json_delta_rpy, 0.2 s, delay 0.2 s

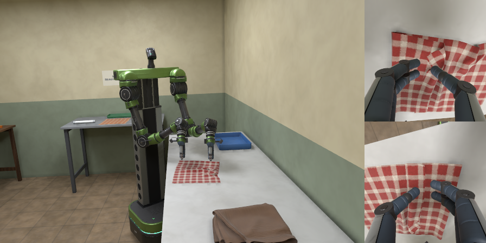R 492 -38 75, 3 -2 -100, -78 62 -4, 20, tips 0 -19 146, 12 18 147, -12 18 146. L 642 99 75, 3 -2 -100, 75 -66 3, 19, tips 0 19 146, 12 -18 147, -12 -17 147. Base. Camera 1992 -1003 709, -82 53 -21, 55 83 -4

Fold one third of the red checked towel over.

{"right": {"position": {"x": -1.9, "y": 0.7, "z": -10.4}, "rotation": {"roll": 0.0, "pitch": 0.1, "yaw": -1.4}, "grip": 0.14, "middle": {"middle_x": 0.0, "middle_y": -1.3, "middle_z": 0.1}}, "left": {"position": {"x": -0.1, "y": -0.9, "z": -10.2}, "rotation": {"roll": 0.4, "pitch": 0.6, "yaw": 1.8}, "grip": 0.14, "middle": {"middle_x": 0.0, "middle_y": 1.4, "middle_z": -0.1}}}
